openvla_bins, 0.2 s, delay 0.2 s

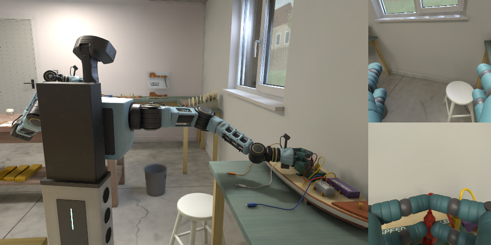R 519 142 968, 98 6 -21, -21 11 -97, 0, tips 19 -5 108, 19 6 108, -19 9 109, -19 -10 109. L -512 -208 1387, 87 14 47, 41 30 -86, 112, tips 19 66 131, 19 -66 131, -19 -66 131, -19 66 131. Camera 476, 2 -98 -22

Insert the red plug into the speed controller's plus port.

128 131 129 128 128 128 0 128 128 128 128 127 127 128 127 126 128 129 128 128 128 128 128 128 128 255 128 128 128 128 128 128 128 128 128 128 128 128
